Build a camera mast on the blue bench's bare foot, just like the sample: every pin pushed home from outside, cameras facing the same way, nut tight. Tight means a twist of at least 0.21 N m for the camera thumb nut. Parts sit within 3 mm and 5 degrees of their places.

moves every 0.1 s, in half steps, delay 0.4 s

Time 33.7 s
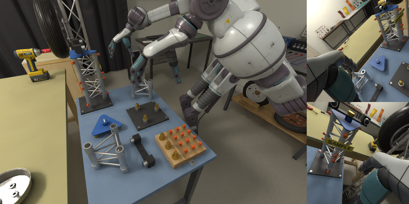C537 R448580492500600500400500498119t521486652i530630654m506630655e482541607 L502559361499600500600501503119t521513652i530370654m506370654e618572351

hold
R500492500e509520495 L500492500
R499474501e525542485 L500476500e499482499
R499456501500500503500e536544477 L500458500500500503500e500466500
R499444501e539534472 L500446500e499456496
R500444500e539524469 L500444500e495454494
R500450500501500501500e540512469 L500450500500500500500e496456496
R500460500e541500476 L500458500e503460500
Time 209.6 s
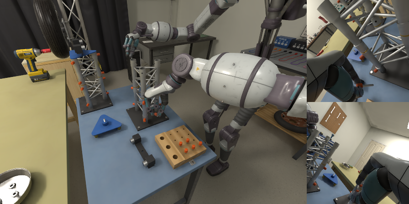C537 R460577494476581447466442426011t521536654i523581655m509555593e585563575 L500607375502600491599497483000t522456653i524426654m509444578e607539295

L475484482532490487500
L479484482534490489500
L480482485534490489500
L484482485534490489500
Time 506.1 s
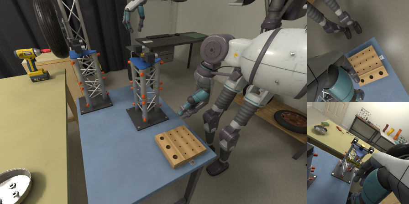C537 R475538484501600499406501466028t521534653i534583654m509582655e555495594 L527591351433569473448430450009t521463653i523420655m508445593e628529283

L522486449518470489500
L524486451518470489500
L526488453518470489500
L527488456518470487500
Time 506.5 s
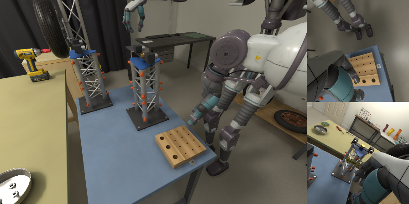C537 R475538484501600499406500466028t521534653i534583654m509582655e555495594 L533588338446578469457443430009t521463653i523420655m508445593e638522279

L527488458518472487500
L527488460520472489500
L527490460520470489500
L527490460518470489500
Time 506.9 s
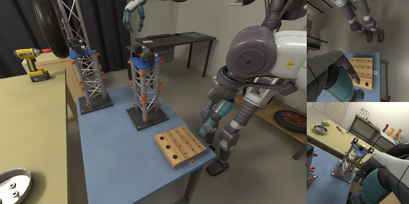C537 R475538484501600499406501466028t521534653i534583654m509582655e555495594 L539585328460587470471457414009t521463653i523420655m508445593e647516276

L528492462518470489500
L528492464518470489500
L528494462518470489500
L529494460518470489500
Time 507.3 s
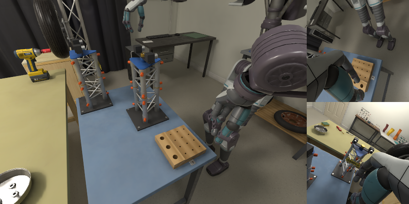C537 R475538484501600499406501466028t521534653i534583654m509582655e555495594 L545583319475594476488473405009t521463653i523420655m508445593e655511275

L529494458518470489500
L531496456518472489500
L529498458516476490500
L527498460513480492500
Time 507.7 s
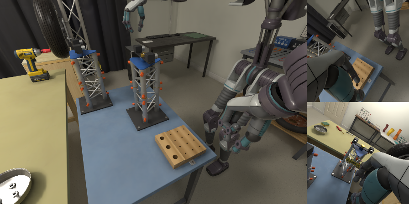C537 R475538484501600499406501466028t521534653i534583654m509582655e555495594 L552581311488598485509486401009t521463653i523420655m508445593e663505274

L523498467509484495500
L516498476507490497500
L508500487
hold
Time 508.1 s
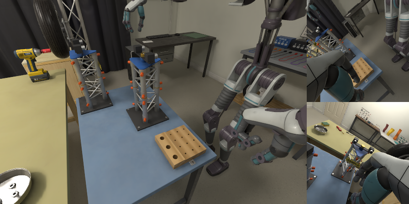C537 R475538484501600499406501466028t521534653i534583654m509582655e555495594 L559580303497600496528497404009t521463653i523420655m508445593e671500274

L500500500
hold
Ri500500501
Rt500495501i499507502m500496497
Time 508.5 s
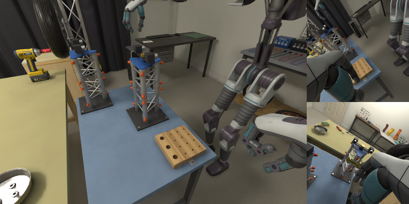C537 R475538484501600499406501466028t521534653i534583654m509582655e555495594 L562580298499600501534501406009t521463653i523420655m508445593e674497274

Rt500480503i497522504m498481483
Rt500468502i495535501m498472460
Rt500459498i491533498m500479453
Rt500469496i493525495m501492458
Ri493514496m501500478
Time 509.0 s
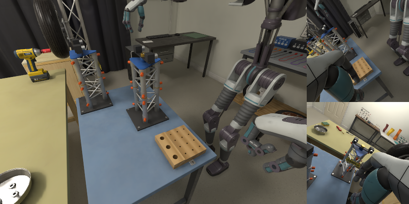C537 R475538484501600499406501466031t521532654i533587656m509580653e555495594 L562580298499600500534501406009t521463653i523420655m508445593e674497274

Rm501499490
Rm500499496
hold
Rt501506502i500498501m500500499
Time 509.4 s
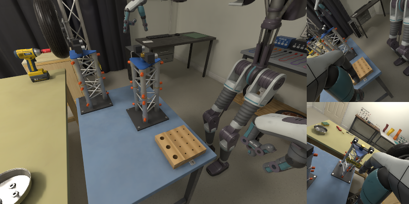C537 R475538484501600499406501466080t521489653i525625654m508555599e555495594 L562580298499600500534501406009t521463653i523420655m508445593e674497274

R503506496498498500500t501510502i500495502
R506514491496498499500t500509501
R510520487494496497500i500495501
R510522485492496497500t500503499i500495500
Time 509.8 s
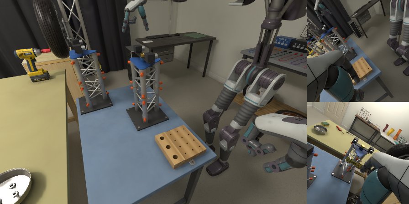C537 R475538484501600499406501466085t521486652i522630653m508554593e555495594 L562580298499600500534501406009t521463653i523420655m508445593e674497274

R510524485490494496500t500504500i500494500
R509526481488494496500t500505500i500495500
R507528479486494496500t500506500i500494500
R505532479487492494500t500505500i500494500
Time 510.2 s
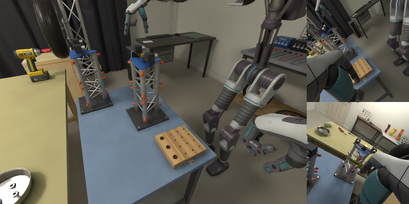C537 R476541482502600496407501464072t521496653i522623655m508554593e556495594 L562580298499600500534501406009t521463653i523420655m508445593e674497274

R502532478487492494500t500505500i500494500
R500532476487492494500t500505500i500494500
R498534475487492494500t500505500i500494500
R496532475487492494500t500505500i500494500
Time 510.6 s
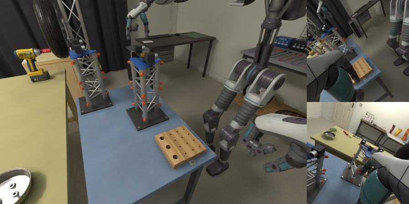C537 R479547477506599488409500460062t522502653i522616655m508554593e557495595 L562580298499600500534501406009t521463653i523420655m508445593e674497274

R494532475489492492500t500505500i500494500
R490534474489492492500t500505500i500494500
R488536472489492492500t500504500i500494500
R488534474489492494500t500504500i500495500e484528483
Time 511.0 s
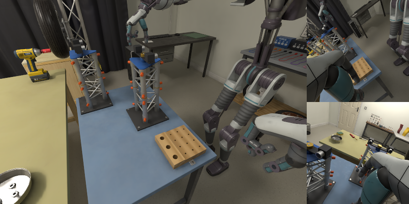C537 R478555470513597478412501453051t522509653i522607654m508554593e555500593 L562580298499600500534501406009t521463653i523420655m508445593e674497274

R486534473489492494500t500504500i500495500e483528481
R484532475489492492500t500504500i500495500
R484534473489490492500t500504500i500495500
R482534475489490492500t500504500i500496500
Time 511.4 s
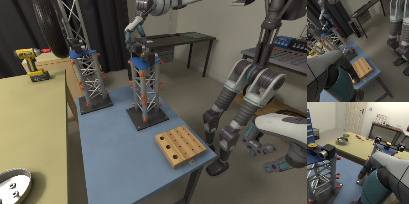C537 R477561465519594472415502448044t522513653i522601655m508554593e553506590 L562580298500600500534501406009t521463653i523420655m508445593e674497274

R482534475491492492500t500504500i500496500
R482534475491492492500t500504500i500496500
R480534474491492492500t500504500i500496500
R477532476491492494500t500504500i500496500
